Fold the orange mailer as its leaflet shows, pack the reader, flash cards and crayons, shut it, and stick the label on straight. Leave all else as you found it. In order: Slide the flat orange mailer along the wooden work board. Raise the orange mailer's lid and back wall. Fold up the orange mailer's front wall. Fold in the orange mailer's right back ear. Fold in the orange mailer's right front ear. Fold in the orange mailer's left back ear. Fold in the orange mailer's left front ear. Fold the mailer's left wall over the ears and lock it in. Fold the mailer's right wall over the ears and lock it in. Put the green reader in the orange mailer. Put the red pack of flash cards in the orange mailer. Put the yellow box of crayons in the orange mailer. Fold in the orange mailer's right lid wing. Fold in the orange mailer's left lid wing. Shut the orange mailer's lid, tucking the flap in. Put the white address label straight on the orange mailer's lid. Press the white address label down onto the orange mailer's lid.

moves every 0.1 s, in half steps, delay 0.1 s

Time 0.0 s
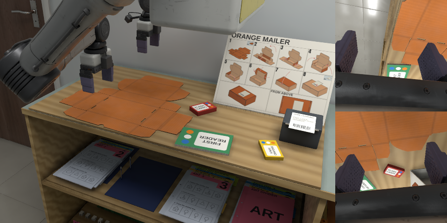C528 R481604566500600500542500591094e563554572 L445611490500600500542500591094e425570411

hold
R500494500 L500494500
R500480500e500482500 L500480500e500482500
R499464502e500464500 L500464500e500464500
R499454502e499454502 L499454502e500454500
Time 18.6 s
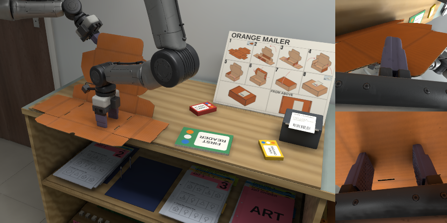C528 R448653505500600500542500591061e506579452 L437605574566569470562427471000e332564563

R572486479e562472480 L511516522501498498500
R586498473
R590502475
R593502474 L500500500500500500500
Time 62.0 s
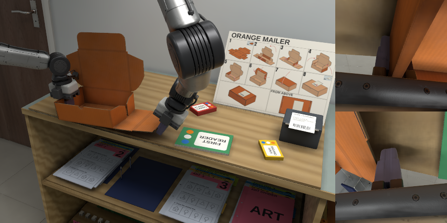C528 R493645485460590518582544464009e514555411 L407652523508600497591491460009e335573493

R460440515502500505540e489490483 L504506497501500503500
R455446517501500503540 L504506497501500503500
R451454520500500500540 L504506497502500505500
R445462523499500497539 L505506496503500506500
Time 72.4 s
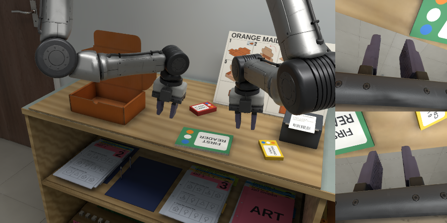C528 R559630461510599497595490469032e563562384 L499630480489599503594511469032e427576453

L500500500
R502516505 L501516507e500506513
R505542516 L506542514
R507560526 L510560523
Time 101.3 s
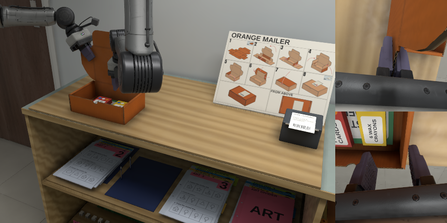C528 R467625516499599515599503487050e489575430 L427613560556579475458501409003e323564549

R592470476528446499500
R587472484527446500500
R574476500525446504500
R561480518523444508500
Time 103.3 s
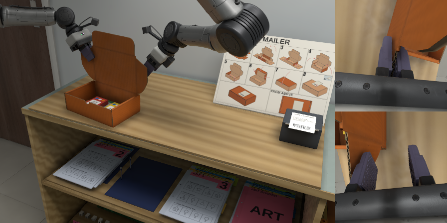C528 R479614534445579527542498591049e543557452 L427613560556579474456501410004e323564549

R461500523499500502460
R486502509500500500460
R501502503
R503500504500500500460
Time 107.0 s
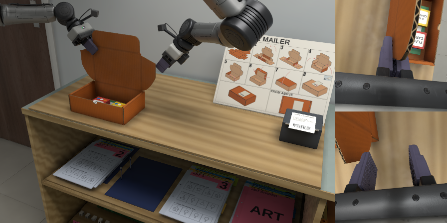C528 R493613539444579526542499591050e548553455 L431605558564571471458501409003e323564549

R456502455497502501500
R450500462
R442500477
R437500492501500503500
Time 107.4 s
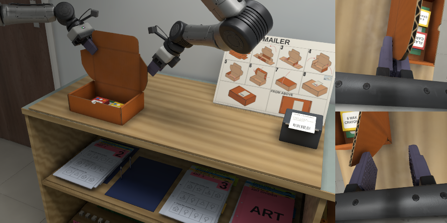C528 R484614532445579526542500591050e545554450 L431605558564571470457501410003e323564549

R441500510503500506500
R449502521506500514500
R459502531512500524500
R471502534514500530500
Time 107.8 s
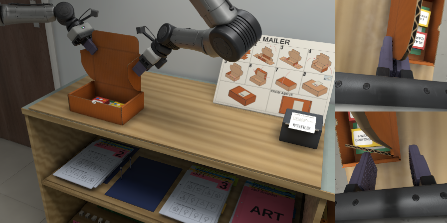C528 R473614536436571530542500591051e540560453 L431605558564571471458501409003e323564549

R486502522509500521500
hold
hold
R500500500500502500460
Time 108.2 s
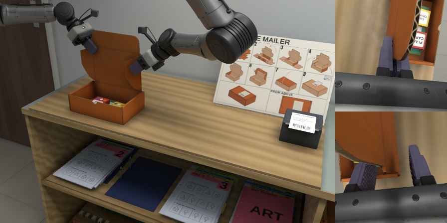C528 R471614539430564532542500591051e539561454 L431605558564571471458501409003e323564549

R502500501500502500460
R500500500500500500460
hold
R501500503501500498460
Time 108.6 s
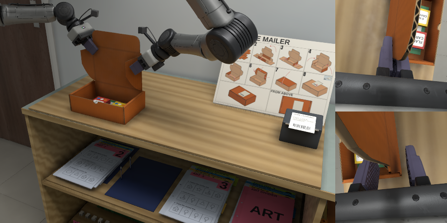C528 R471614538430564532542500591033e539561454 L431605558565571472459501409003e323564549

R501500503501500498467
hold
hold
hold
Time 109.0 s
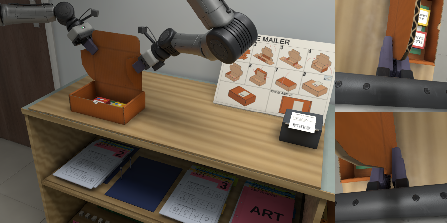C528 R471614539431564532541499591006e539561454 L431605558564571471457501409003e323564549

hold
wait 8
L500500500500498500540
L500500500500498500540
L500500500500498500540
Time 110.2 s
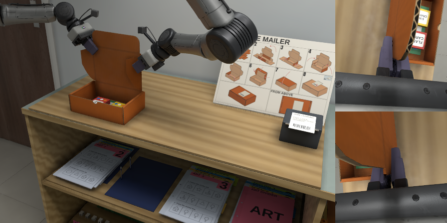C528 R471614539430564532541499591006e539561454 L431605558564571471458501409009e323564549

L500500500500500500540
L500500500500500500537
R500500500500502500500
hold
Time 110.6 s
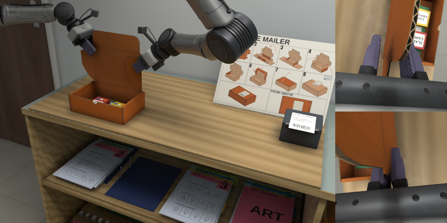C528 R471614539430564532542499591006e539561454 L431605558565571471458501409045e323564549

hold
hold
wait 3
L478504511501500503500
L439514531503500508500
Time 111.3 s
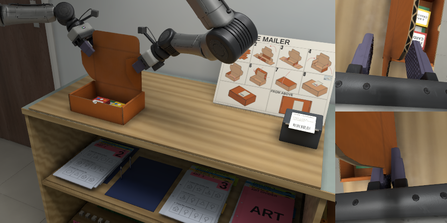C528 R471614538430564532542499591006e539561454 L430605559564571471458501409050e322563549

L408520547504500513500
L403522551506500514500
L430524556503500511500
L470528566503500506500
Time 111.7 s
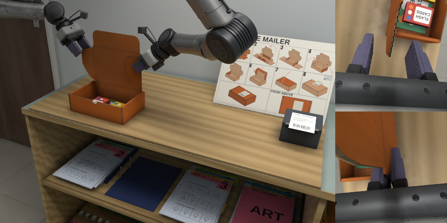C528 R471614539431564533542499591006e539561454 L411610570557578474458500409050e311553553

L509524557
L535516527
L535510493499500502500e531528496
L518504466
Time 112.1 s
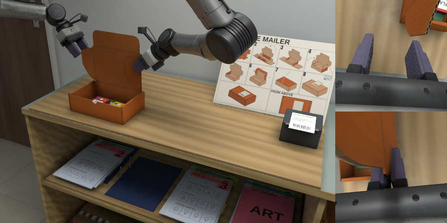C528 R471614539430564532542499591006e539561454 L415614577556579475458501409050e318557556

L504502448
L501500442
L512500438
L526500441
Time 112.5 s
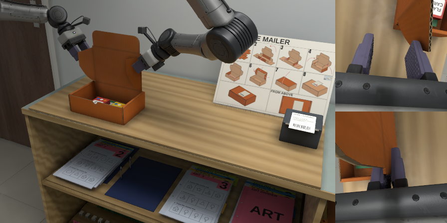C528 R471614538430564532541499591006e539561454 L416614567555579475458500409050e316558551

L540500453498500495500
L548500469497500489500
L549502483491500482500
L546504494485500472500
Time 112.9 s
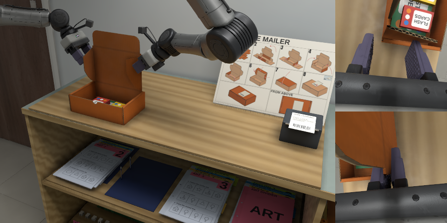C528 R471614538430564532542499591006e539561454 L426615557561574472458500409050e321563547

L535502502489500474500
L516500504496498487500
hold
hold
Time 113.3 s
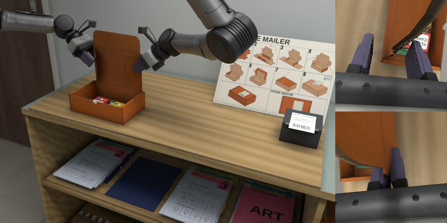C528 R471614539431564533542499591006e539561454 L431615557570564468458501409050e323565547

L500500500500500500460
L500500500500500500460
L500500500499500502460
L500500500499500502460
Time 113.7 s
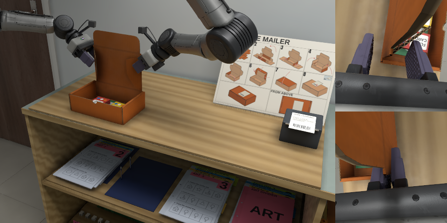C528 R471614539431564533542499591006e539561454 L430615557570564468458501409044e323565547

L502500501500500500461
hold
hold
R501500503500502500500
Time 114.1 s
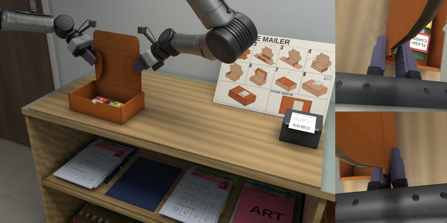C528 R471614538430564532541499591006e539561454 L431615558569565468458501409007e323565547

hold
hold
hold
hold
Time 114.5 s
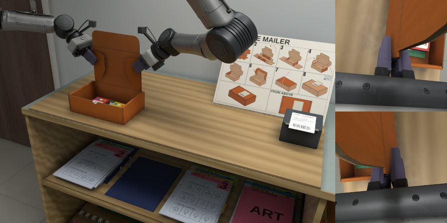C528 R471614539430564531541500591006e539561454 L430615557569564467457500410006e324565548

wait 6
R503500499498504499540
R504500500498504499540
R505500498498502499540
R510500498497502496540
R527500487493504487540
R545498474490502481535
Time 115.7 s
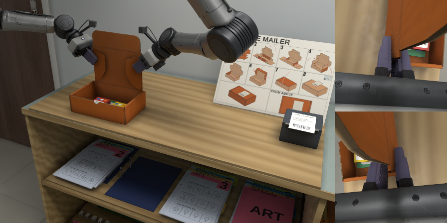C528 R475614537435570530542501591028e541559454 L431615558569564468458500409005e323565547

R553494471489502478500e524474481
R552486482490500477500
R549466505488500476500
R546444528487500473500
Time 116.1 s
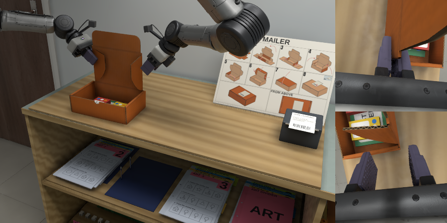C528 R485610534446581524542501591050e547554452 L431615557569564468458500409005e323565547

R529436544484498474500
R508436549482498475500
R477446553476498476500
R449456550474496477500
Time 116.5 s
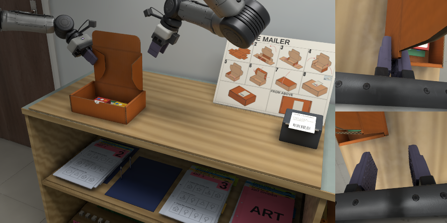C528 R487597544463592511542506591050e547555470 L431615557569564468458500409005e323565547

R428466548471496478500
R417472542472496476500
R409482536476496476500e428514634
R407490526481496476500e440490629
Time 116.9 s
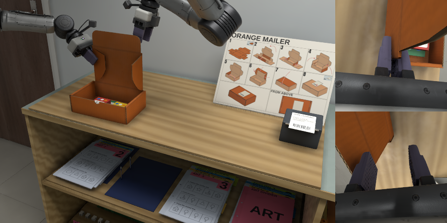C528 R469591554480597491541517589050e533561499 L431615557569564468458500409005e324565547

R418496509486496479500e457474608
R434502493490496484500e470472579
R454512472496498491500e488480541
R469520459e502492510
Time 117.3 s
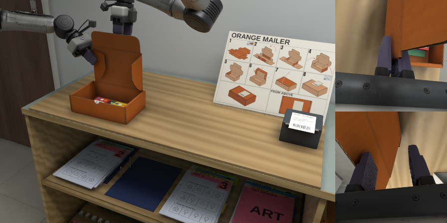C528 R455591553493598483541518589049e527556517 L430615557569564467456501410005e323565547

R478532455e505508487
R481546459
R486552470
R491548479
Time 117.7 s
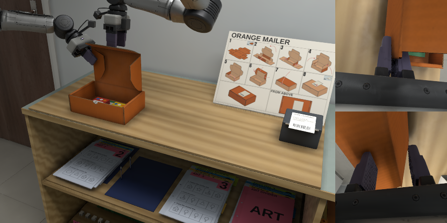C528 R451599546493598483541518589049e526558514 L430615557569565467456501410005e323565548

R493532487
hold
R502506496
hold
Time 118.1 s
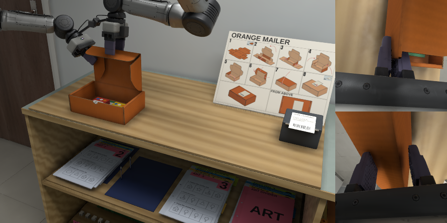C528 R450602544492598483541518589050e526560513 L430615557569564467456501410005e323565548

L502500501500496500540
L502500501502496501540
L499500502502496501540
L498500504502496501540
L493500505503498504536
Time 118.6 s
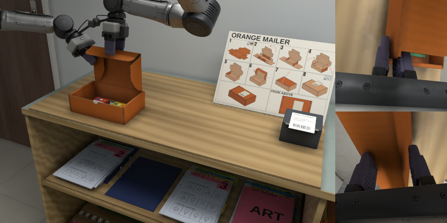C528 R450602544492598483542518589050e526560513 L430615558569565469458502409023e323565547

L477500510506498510500
L458498516510498516500
L449498521509500521500e472478506
L454502523506500523500
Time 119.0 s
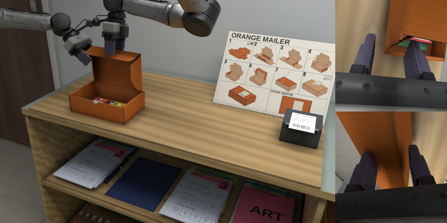C528 R450602544492598483541518589050e526560512 L423615560564572473458503409050e318561548

L474512534499500524500
R501504498 L498522546492500525500
R493510483505500498500 L524532544489502526500
R484518465508498497500 L542540531487502525500
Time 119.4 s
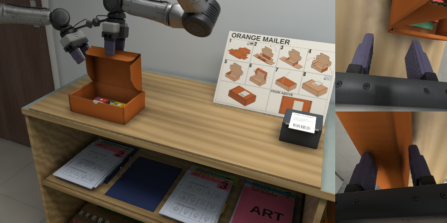C528 R450603543493599484542517589050e526560512 L421619570547583470458491410050e325562555

R480524456512498495500 L558548505491502522500
R481528459517500493500 L570552487495502518500
R483532459520500492500 L578554475496502516500
R484534462521500491500 L576556472496504516500
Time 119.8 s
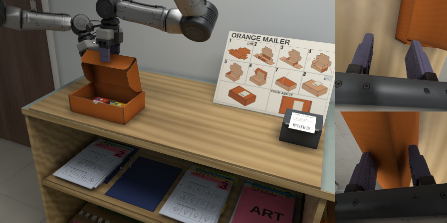C528 R446607535497600494541507591050e523564507 L433629569535587465459481411050e345571558

R484536465520500492500 L575554474496504516500
R487538468520500492500 L568552474497502514500
R490542472518500491500 L540550471499500511500
R491546477517500493500 L511546470
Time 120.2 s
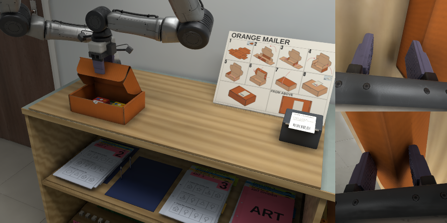C528 R443615527504600508541491591051e519569502 L449641563525589461460473413050e364576556

R491544482517500493500 L497528480499500502500
R496542487518500491500 L499510493
R497540492518500491500
R497540492517500493500
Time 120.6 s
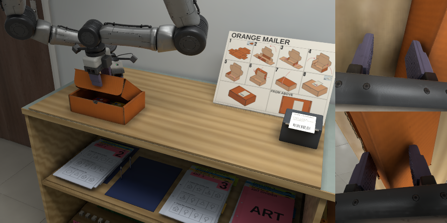C528 R441623524510597521540476589051e516572498 L449646560523589461460472413050e365577555

R497540492517500493500
R497538492518500491500e483510489 L499500497
R500526496
R503510499503500499500
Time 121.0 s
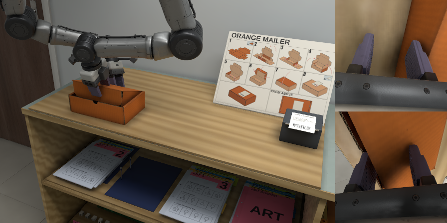C528 R440631522516593534538462584051e513574496 L449646560523589461460472413050e365577555

hold
hold
R499510493494502503517
R496516487486502506500
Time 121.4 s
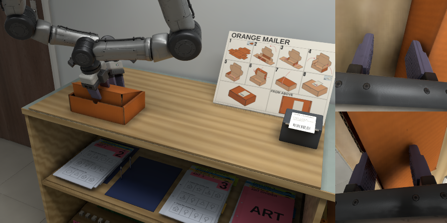C528 R440632521515593533539463585052e513574496 L449646560523589461460472413050e365577555

R493522483477500510500
R495522484470500514500
R497522489467500516500
R498522495468500515500
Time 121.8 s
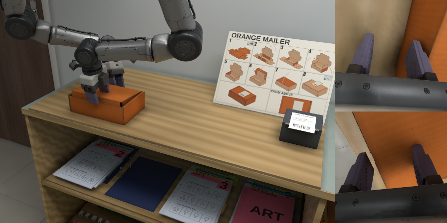C528 R439637518505599511541488590068e514574495 L449646560523589461460472413050e365577555

R501514498479500509500
hold
hold
R504462497 L497458510500500500470
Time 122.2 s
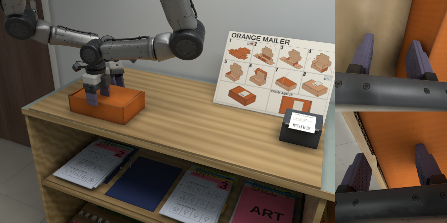C528 R438638518502600505541495591068e515573495 L449646560523589461460472413050e365577555

R513424496503500499462e527484509 L491416518502500501500
R532428494509500496500e539480502 L478410511507502504500
R555454490515500492500e550480486 L464428490512502506500
R578480480521502491500e561474469 L443450461520502513500
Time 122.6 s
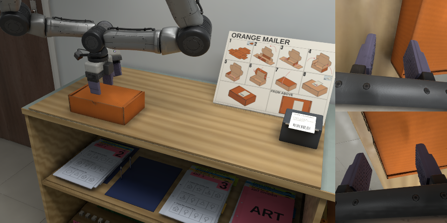C528 R447623516505599513541486590056e523570495 L443627560520593468460478411031e356574558

R592498478524502488500 L427466446526504516500
R599504479528500485500 L420470441529504517500
R598504481530500486500 L418472437531504518500
R598502481530500486500e564458446 L418472437531504518500
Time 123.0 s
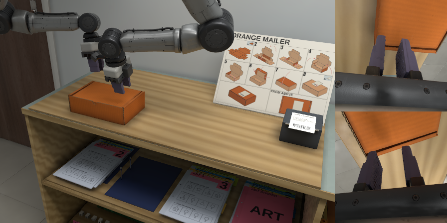C528 R466624512514594531539466585030e538562484 L427621549508599487460491409020e342572554

R599502479528500485500e559454447 L424474442527504517500
R598502481527502487500e555452443 L453484464517502511500
R598504481529502488500e548452442 L484494487
R601502480530500486500e543454443 L500500500
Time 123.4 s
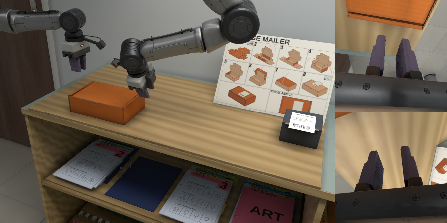C528 R488625508523584550536445575030e550552472 L417617541500600500459500409020e336570550

R601502480528500485500e538454445
R599502479527500487500e531454449
R597502478527500487500e524458454
R596500480530502486500e519464460
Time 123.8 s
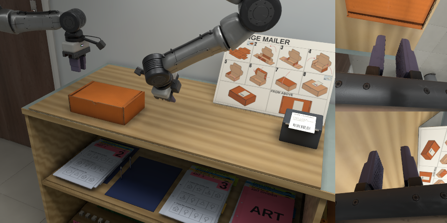C528 R510625503531568566529427562030e558541460 L417617541500600500459500409020e336571550

R589500481527502487500
R557500487515500492500
hold
hold
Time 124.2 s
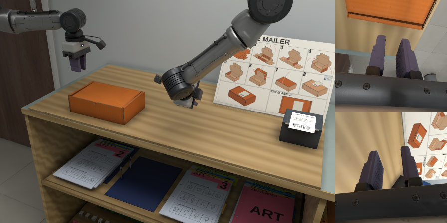C528 R523625500535557574524418552030e560537455 L417617541500600500459500409020e336571550

hold
hold
hold
hold
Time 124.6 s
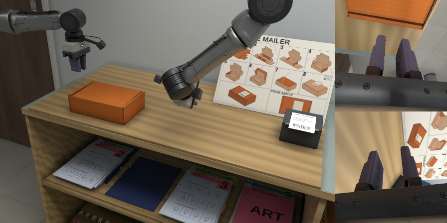C528 R522625500535557574525418552030e559537455 L417617541500600500459500409020e336571550

L501500498
hold
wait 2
B500497500
B500490500
